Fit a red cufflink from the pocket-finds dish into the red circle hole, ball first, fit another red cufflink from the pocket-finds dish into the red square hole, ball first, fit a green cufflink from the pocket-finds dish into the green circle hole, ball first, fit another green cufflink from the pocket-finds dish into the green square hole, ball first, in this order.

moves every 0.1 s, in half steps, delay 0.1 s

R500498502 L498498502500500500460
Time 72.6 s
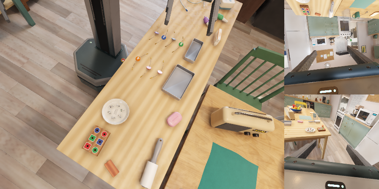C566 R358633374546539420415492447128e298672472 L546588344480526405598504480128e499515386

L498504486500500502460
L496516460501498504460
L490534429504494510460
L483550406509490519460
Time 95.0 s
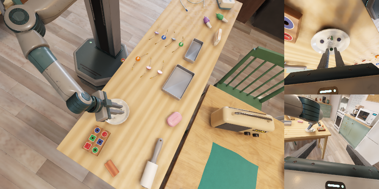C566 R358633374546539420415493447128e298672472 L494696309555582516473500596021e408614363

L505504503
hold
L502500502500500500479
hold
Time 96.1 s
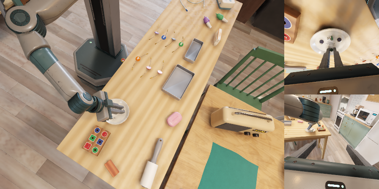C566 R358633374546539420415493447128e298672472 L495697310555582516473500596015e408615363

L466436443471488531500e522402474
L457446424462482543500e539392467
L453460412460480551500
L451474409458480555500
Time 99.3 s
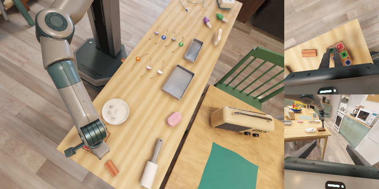C566 R358633374546539420415493447128e298672472 L466692259486598485429500570015e443598343

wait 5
L501496504500500500510
L501496504500500500505
hold
hold
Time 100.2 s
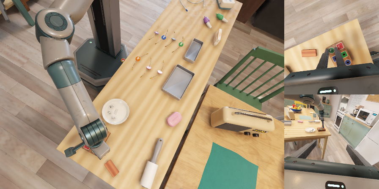C566 R358633374546539420415493447128e298672472 L466692260486598486429500570025e443598343

hold
hold
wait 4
L502478510500494498500
L502460522498486498500
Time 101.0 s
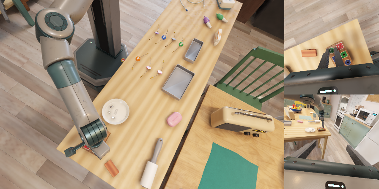C566 R358633374546539420415493447128e298672472 L466692260486598486429500570020e443598343

L501450546495468495500
L506454572491452493500
L509462592487436492500
L511470608482424491500
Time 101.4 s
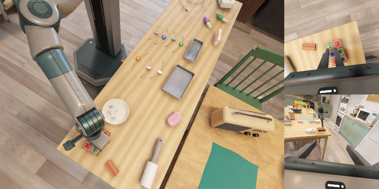C566 R358633374546539420415493447128e298672472 L467686266491598481418504557020e432590348

L515480619479416493500
L518488625475412494500
L520496624471412499500
L522506622468412501500
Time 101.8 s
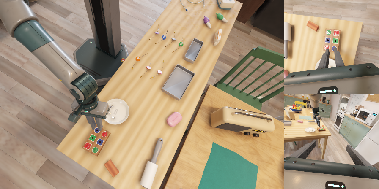C566 R358633374546539420415493447128e298672472 L469681285507594467401511511020e409583362

L526516611464416504500e415522579
L528528597464424504500e443510558
L530534570470442503500e474506528
L527538540480462503500e491520508
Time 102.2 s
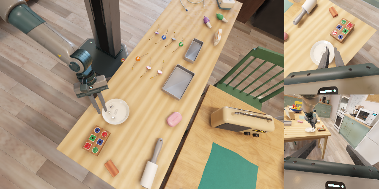C566 R358633374546539420415493447128e298672472 L472684305525586455409506459020e394585376

L521532517490480502500e499522496
hold
hold
hold
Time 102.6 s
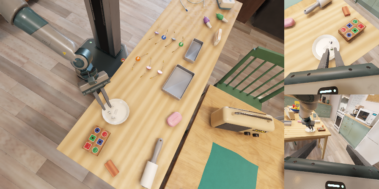C566 R358633374546539420415493447128e298672472 L476689310532582453418500443020e392588377

hold
hold
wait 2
L502502500
hold
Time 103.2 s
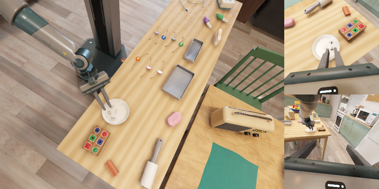C566 R358633374546539420415493447128e298672472 L476689310532582453418500443020e392588377

hold
hold
L504500499
L507510495
L510522488
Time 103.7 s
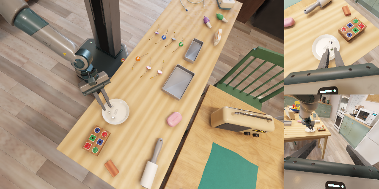C566 R358633374546539420415493447128e298672472 L476690309532582453418500443020e393589377

L514530484500502500500
L514530484
L512522488
L507514493
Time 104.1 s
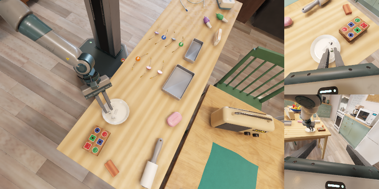C566 R358633374546539420415493447128e298672472 L478695307532582453417500444020e394593374

L503508495
L502504498
hold
hold
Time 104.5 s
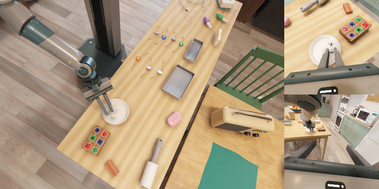C566 R358633374546539420415493447128e298672472 L478697305532582453417500444020e395595373

L502498502498500500480
hold
hold
hold
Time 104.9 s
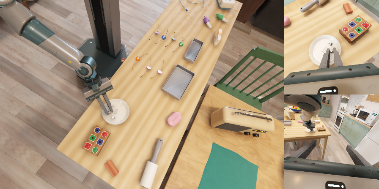C566 R358633374546539420415493447128e298672472 L479697305532582452417500444015e395596373

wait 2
L500476500504504497500
L497452494507514491500
L491438483518540475500
L485444472530564461500
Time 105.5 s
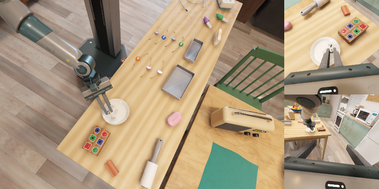C566 R358633374546539420415493447128e298672472 L478692305532582453414504449015e395593374

L482458462536582450500e488500514
L481470458540590445500e491508509
L479480459542592445500e495508505
L477484459542592445500e500504500
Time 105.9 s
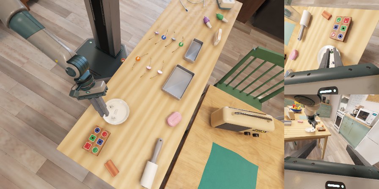C566 R358633374546539420415493447128e298672472 L474685298534582455408538500015e393591376

L477488459542592447500e498510500
L477492459542592447500e505512493
L477494457542592447500e510500488
L479498457542592449500e510502488
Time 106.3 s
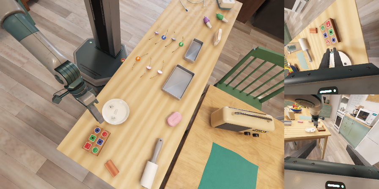C566 R358633374546539420415493447128e298672472 L470683290537582457442557559015e393592376

L479498457544592448500e510510488
L479502459545594450500e508524489
L477506459545594450500e510528486
L477508461545592450500e512530484
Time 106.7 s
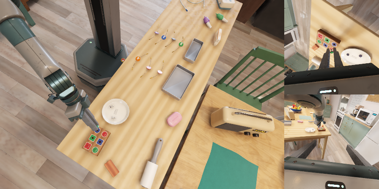C566 R358633374546539420415493447128e298672472 L466683282538582458504544590015e394593374

L480514463543586453500e515526481
L482516464540578459500e517524481
L486522474531562469500
L491524481523544478500
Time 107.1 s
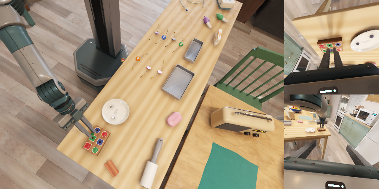C566 R358633374546539420415493447128e298672472 L462686276540582460558511580015e396597372

L494516491510524488500
hold
hold
L502498502500500500500
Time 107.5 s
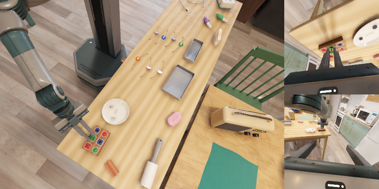C566 R358633374546539420415493447128e298672472 L461689274540582459570501571015e398600371

hold
hold
L502500502502500502500
L502502502512500510500
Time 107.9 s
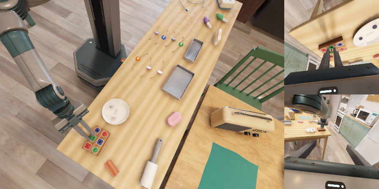C566 R358633374546539420415493447128e298672472 L461689274540582460570500571015e398600370

L504502501521500519500
L506504501527500526500
L504504501529502530500
L504506501527500530500
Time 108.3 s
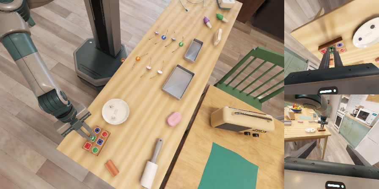C566 R358633374546539420415493447128e298672472 L461690274531590470570499571015e404596365

L502504500525500528500
L502506500520500523500
L502506502515500516500
L502506502508500509500
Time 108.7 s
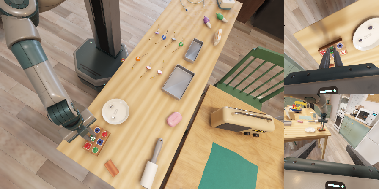C566 R358633374546539420415493447128e298672472 L462691273516597484570500571015e416592356

L500506502
L500504502
hold
hold
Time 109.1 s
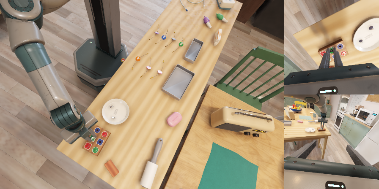C566 R358633374546539420415493447128e298672472 L462692273514598487570500571015e420592354

L502498502500500500510
hold
hold
hold
L500494502
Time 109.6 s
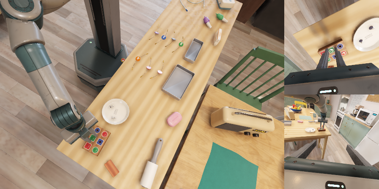C566 R358633374546539420415493447128e298672472 L462692273514598487570500571025e420592354

L501474504498500498500
L501448508495500495500
L502418522486500486500
L502398536476500476535e412440571
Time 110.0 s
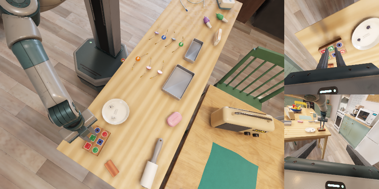C566 R358633374546539420415493447128e298672472 L462687274516598485570500571025e418590355

L502394548471500470500e395446592
L503402554471500470500
L504426550478500477500
L506448539487500484500
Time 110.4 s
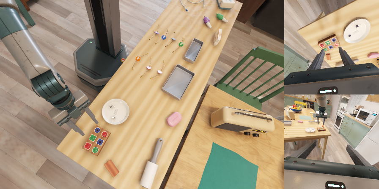C566 R357633374546539420415493447128e298672472 L462670282531590468571501571060e402579369

L506472525
hold
hold
L502498502500500500500
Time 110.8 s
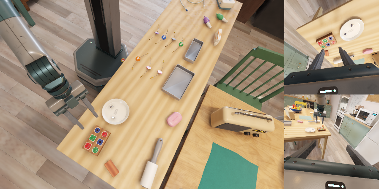C566 R358633374546539420415493447128e298672472 L462665286535587465571500571060e395577377

hold
L502498502
hold
hold
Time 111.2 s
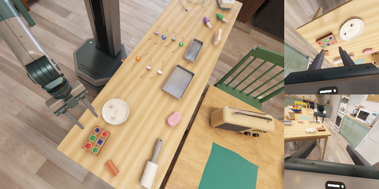C566 R358633374546539420415493447128e298672472 L462665286535587465571500571060e395577377

hold
hold
hold
hold
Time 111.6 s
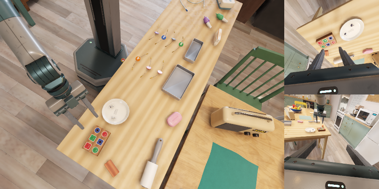C566 R358633374546539420415493447128e298672472 L462665286535587465571500571060e395577377

done
